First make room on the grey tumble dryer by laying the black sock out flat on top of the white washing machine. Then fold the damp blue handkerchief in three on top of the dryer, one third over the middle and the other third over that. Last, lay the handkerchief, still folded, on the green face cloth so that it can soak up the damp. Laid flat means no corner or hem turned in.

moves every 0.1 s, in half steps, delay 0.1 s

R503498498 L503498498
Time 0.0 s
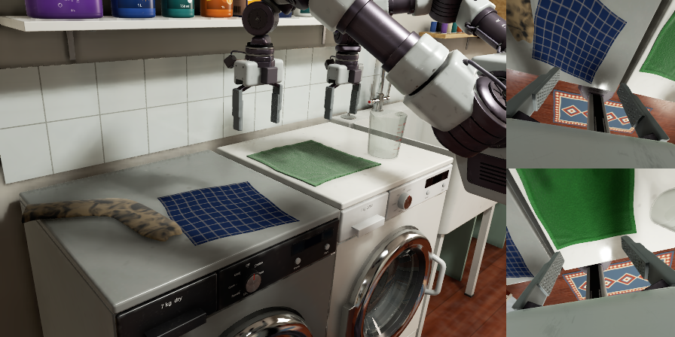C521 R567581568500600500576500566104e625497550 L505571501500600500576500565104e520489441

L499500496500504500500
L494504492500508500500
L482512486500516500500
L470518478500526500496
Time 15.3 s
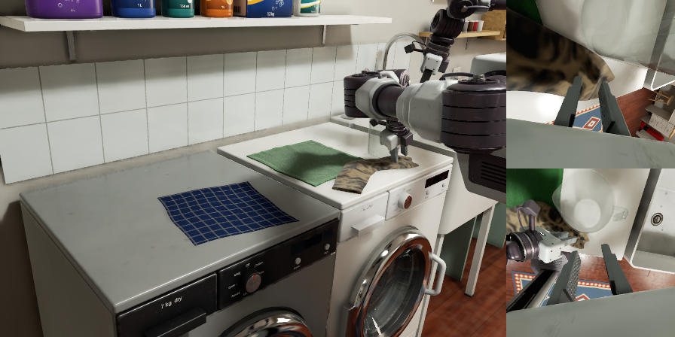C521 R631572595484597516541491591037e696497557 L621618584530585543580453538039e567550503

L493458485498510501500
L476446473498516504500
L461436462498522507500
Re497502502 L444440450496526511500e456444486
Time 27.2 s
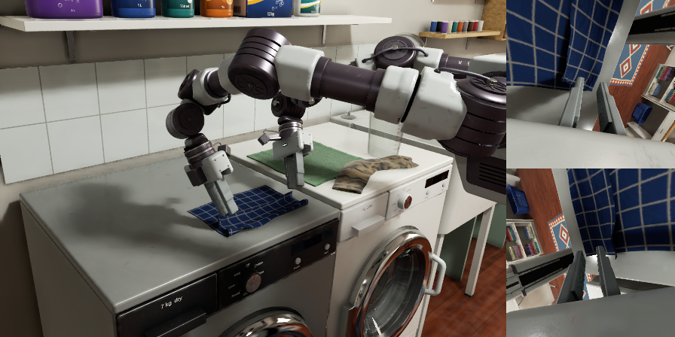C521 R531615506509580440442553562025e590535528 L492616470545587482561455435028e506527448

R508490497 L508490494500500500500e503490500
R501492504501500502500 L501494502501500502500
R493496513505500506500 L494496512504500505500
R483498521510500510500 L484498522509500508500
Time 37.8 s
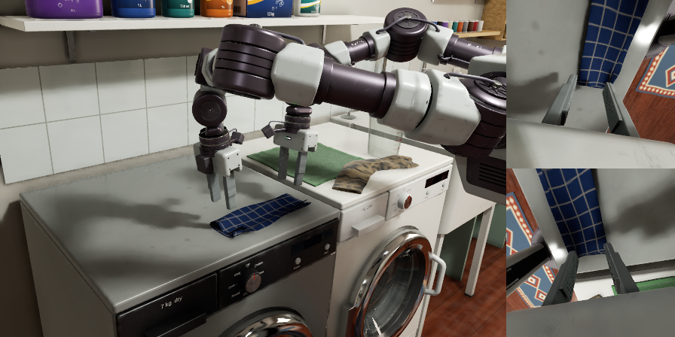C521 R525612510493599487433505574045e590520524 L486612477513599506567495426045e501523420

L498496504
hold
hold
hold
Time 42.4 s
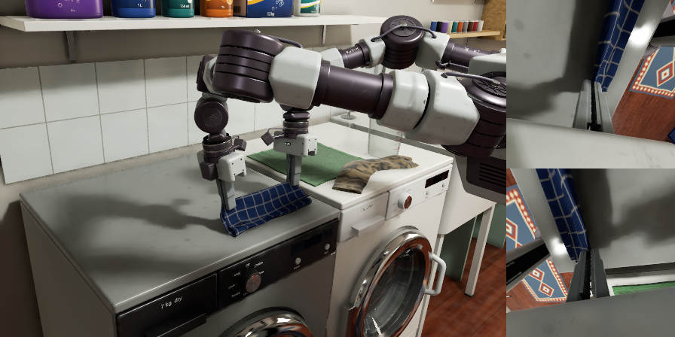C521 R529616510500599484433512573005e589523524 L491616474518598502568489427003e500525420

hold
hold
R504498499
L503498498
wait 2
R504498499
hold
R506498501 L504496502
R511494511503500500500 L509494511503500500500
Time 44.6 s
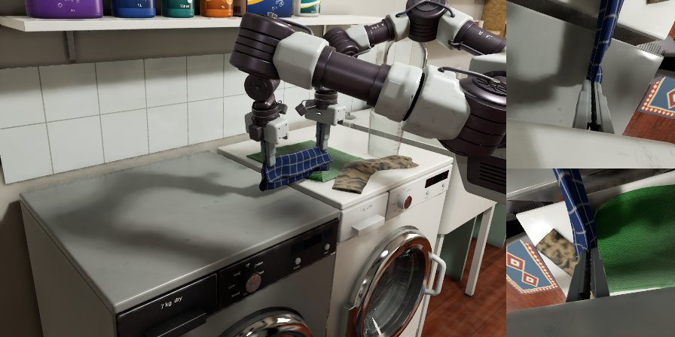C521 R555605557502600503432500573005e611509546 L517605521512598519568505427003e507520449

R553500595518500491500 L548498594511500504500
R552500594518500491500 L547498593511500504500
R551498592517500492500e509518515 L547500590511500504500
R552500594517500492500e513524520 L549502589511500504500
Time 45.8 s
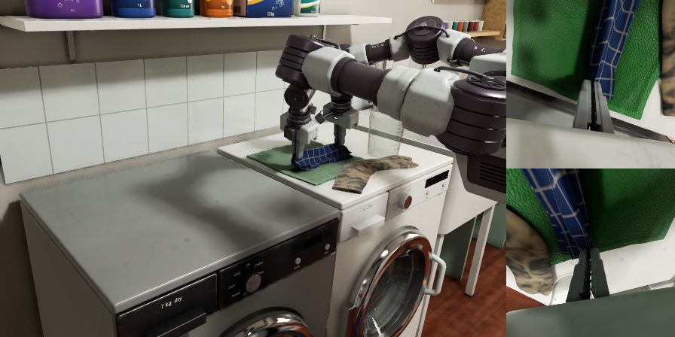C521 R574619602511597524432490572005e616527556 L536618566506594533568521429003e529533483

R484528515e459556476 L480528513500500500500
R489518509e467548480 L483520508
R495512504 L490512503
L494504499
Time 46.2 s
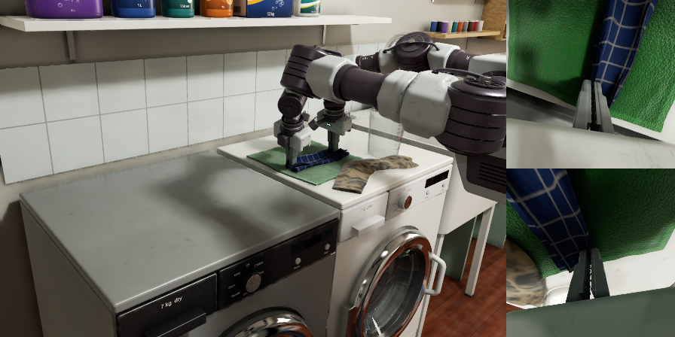C521 R571623605511596524431490572005e611534553 L533623569507594533568520429003e531536485

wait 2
L499500496
hold
R503498500501500502500 L497498500501500502500
R498494504502500503500 L494494502504500502500
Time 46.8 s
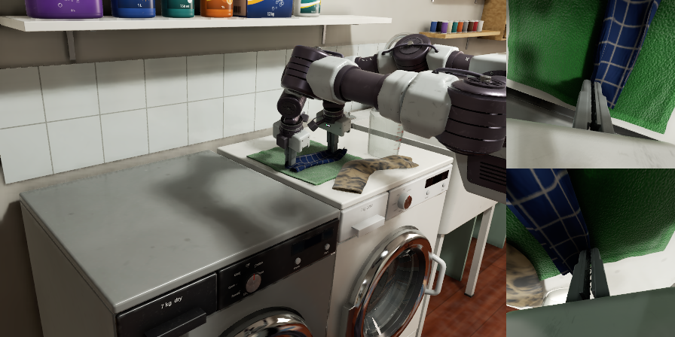C521 R571623605511596524431490572005e610535553 L532623569506594533568520429003e532537486

R495492509506500505500 L489490509506500505500
R490492513508500507500 L484490512509500505500
R488496514506502505500 L484494512508500504500
R490500513 L486500511505500504500
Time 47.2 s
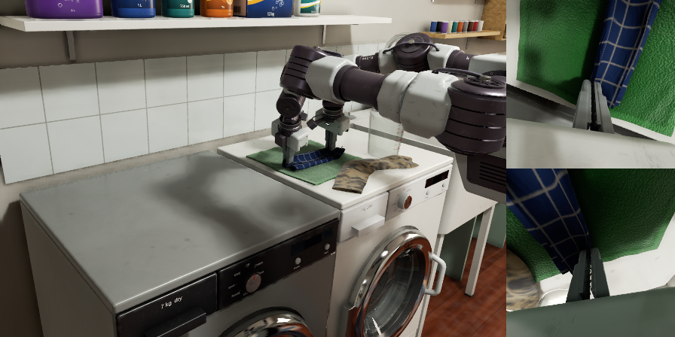C521 R568622608507596527432484572005e610535553 L530622572504592538567526430003e531537485

R493504508503500500500 L489502509
R498502504 L494502505
R503502500 L497500500500500500500
R504498499501500502500
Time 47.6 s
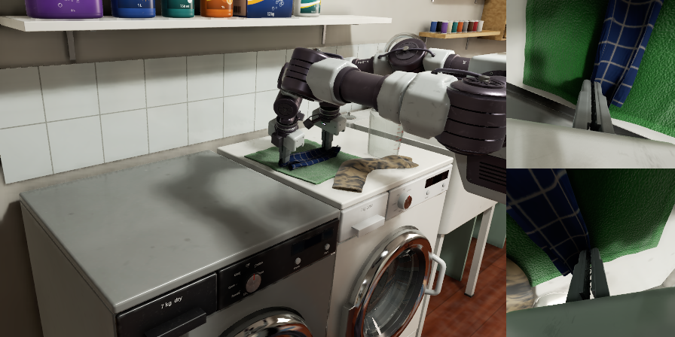C521 R566623610507596528432484572005e607538550 L528622574503592539566528431003e532538486

R505498496
hold
hold
R505498496 L499498498
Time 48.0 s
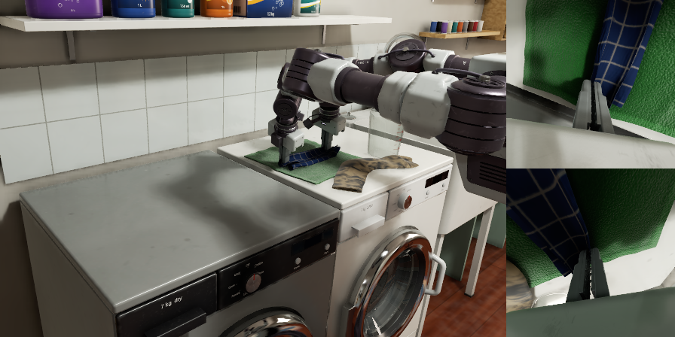C521 R566623610506596529432483571005e607538550 L528623574503592539566527430003e532538486

R504498499501500502513 L497496500501500502515
R500494503 L494490502
R496488505501500502523 L492484503501500502527
R491486502 L492484506502500503500
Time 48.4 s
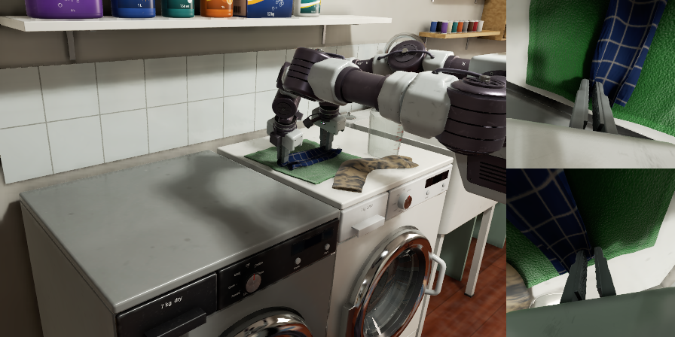C521 R565622612505596529432482571023e605540549 L526621575502592540566528431017e533538487

R494484502504500502518 L491484505504500502524
R494482502505500504500 L491482505504500502500
R497480502506500505500 L491478505505500504500
R496482505508500507500 L493480508506500508500
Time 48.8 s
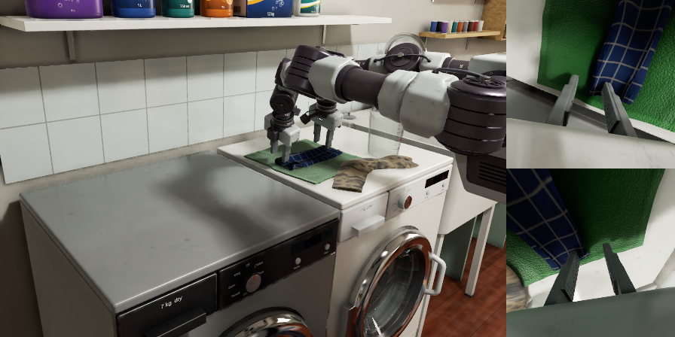C521 R562619614503595532433478571041e604539548 L524618577501591542566532431041e533536487

R495482506507500509500 L490482510509500508500
R490492510507500509500 L487492513509500508500
R487504513508500507500 L481504515509500508500
R487516513506500505500 L484514515
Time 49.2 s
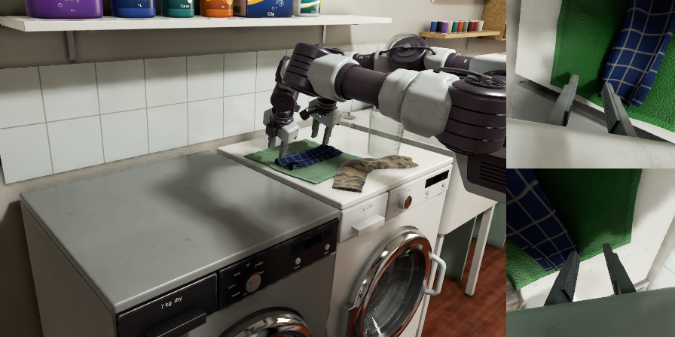C521 R560617616498593536434472570041e607537550 L521616580496588547564538433041e532536486

R490516510 L484516512504500505500
R494512505502500503500 L493512508
R497502500 L496506501
R505490496 L499492498
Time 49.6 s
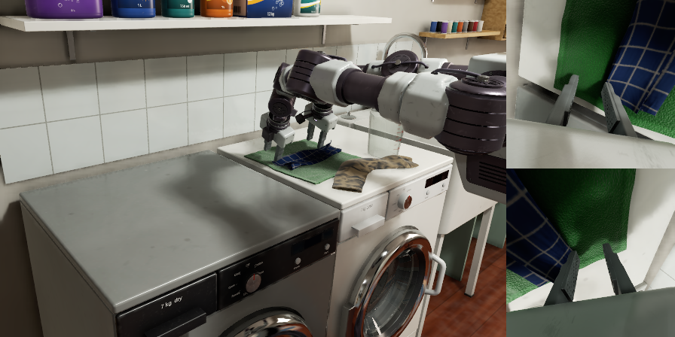C521 R557621620496592539435468569041e602545545 L518619583493587549563542434041e535539488

R505476494503500500507 L500478497502500499508
R505456494 L500456497
R505442494500500500500 L499442496
R505448494 L502448496
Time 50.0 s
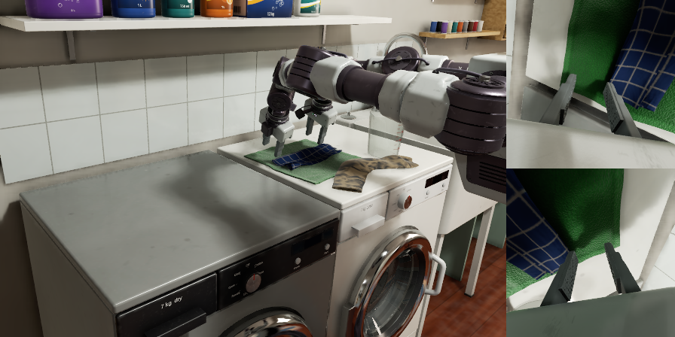C521 R556615620496592539435468569048e602542545 L518613583494587549563542434049e534537488

R505466494 L502466496
R506484495 L500484497
R506494495
hold
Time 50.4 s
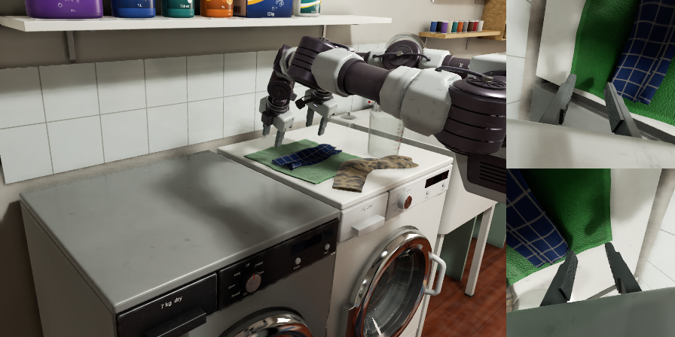C521 R556609620496592539435468569048e602538545 L518607583494587549563542434049e535532488

hold
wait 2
L502498493
hold
L502498493
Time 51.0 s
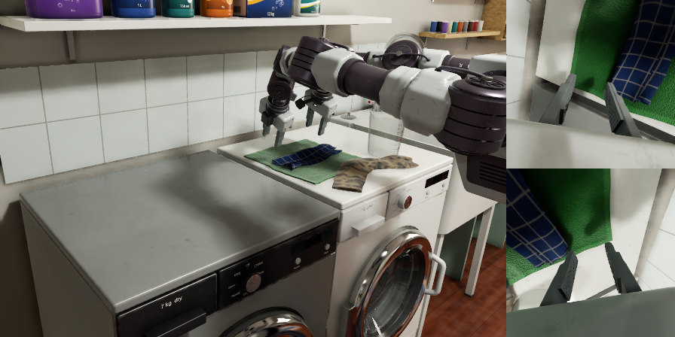C521 R556609620496592539435468569048e602538545 L518607583494587549563542434049e534532487

L502498493
hold
hold
R510484490 L505484494
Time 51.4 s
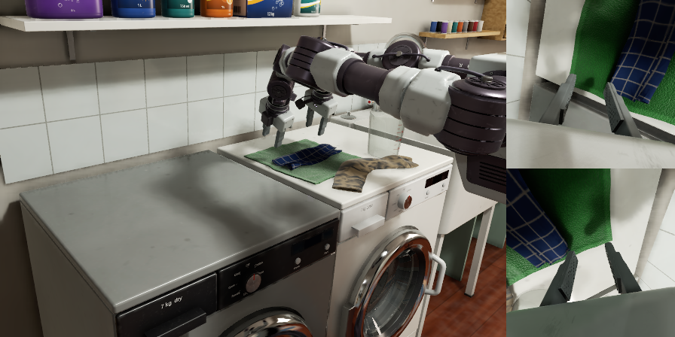C521 R556609620496592539435468569048e602538545 L518607583494587549563542434049e534532487

R515466486498498504506 L509466488501500502506
R518436481495498506500 L512436483e496452488
R524412476495498506510 L518412478500500500510e500438487
R528400468493496508500 L523396474
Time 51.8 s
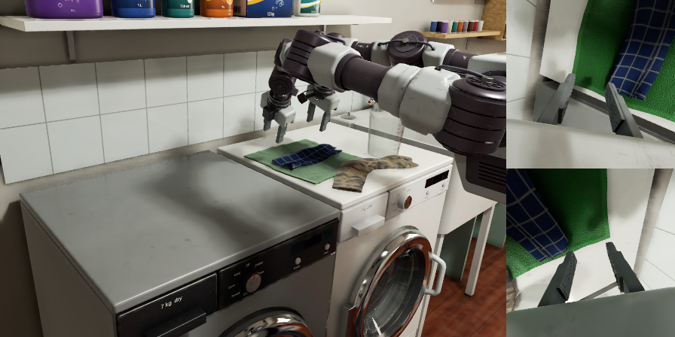C521 R557600619493593537435468569056e609526551 L519598581493586550562543434057e532522483

R533400464491496507505 L528398471500500500505
R541414458491496507500 L537412459
R546426449491496507505e589430527 L545426450499500498505
R555440440492496509500e600428521 L553438441
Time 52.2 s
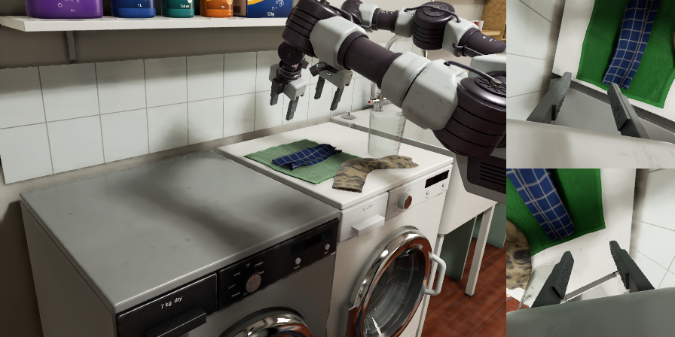C521 R564580612486594532435467568065e628508558 L525578574493586550563543435065e529509475

R558452435489496509500e595436512 L558448438
R551468445489498506500e571460506 L546464449
R533480464492498503500 L530476467
R514494482 L513494485
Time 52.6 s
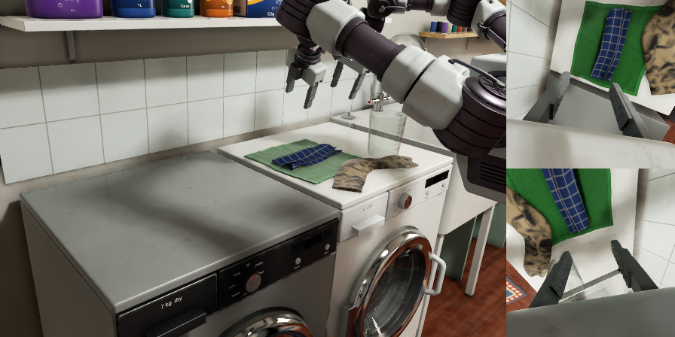C521 R574570601481594527435467568068e644499560 L535569564493586550563543435068e526503469

hold
hold
hold
L504496495
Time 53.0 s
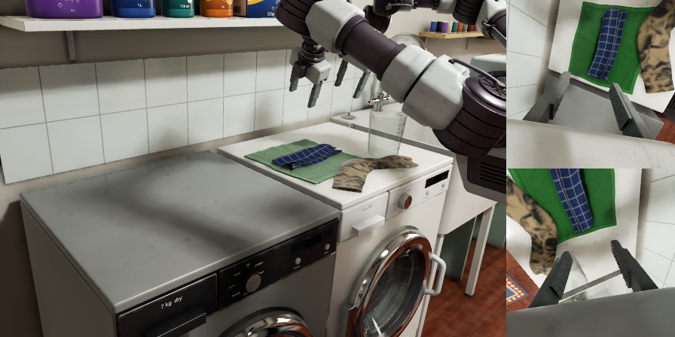C521 R575570599480595525435468568068e646498560 L536568563494587549563542434068e526503468

hold
R501498494
L500498497
hold
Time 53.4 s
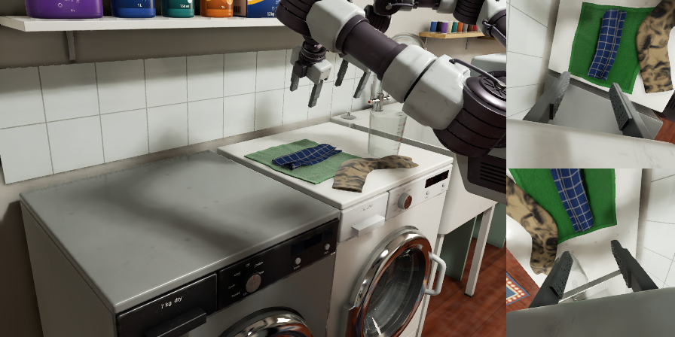C521 R575570599480595525435468569068e646498560 L537568562494587549563542434068e526503468

R499498496
hold
hold
hold
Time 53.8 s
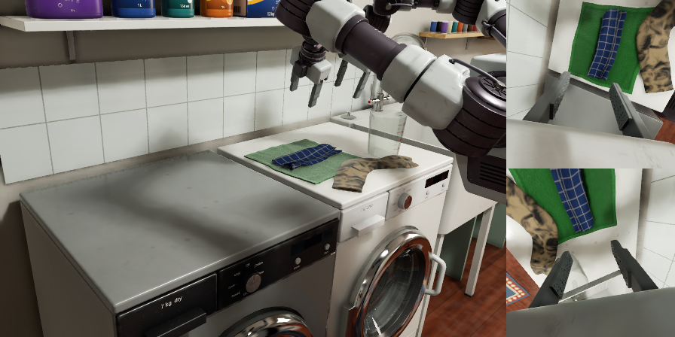C521 R575570599480595525435468569068e646498560 L537568562494587549563542434068e526503468

L500498497
hold
hold
hold
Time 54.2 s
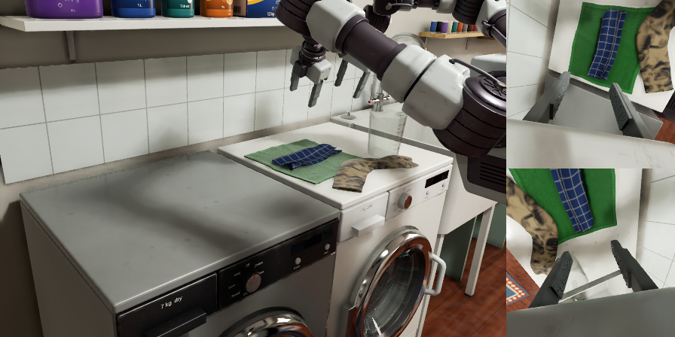C521 R575570599480595525435468569068e646498560 L537568562494587549563542434068e526502468

hold
hold
hold
hold
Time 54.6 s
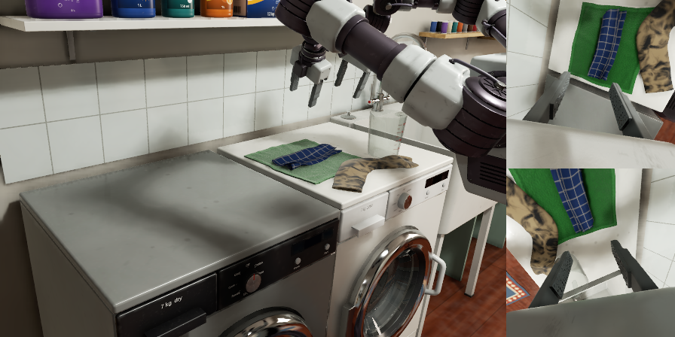C521 R575570599480595525435468569068e646498560 L537568562494587549563542434068e526502468

done
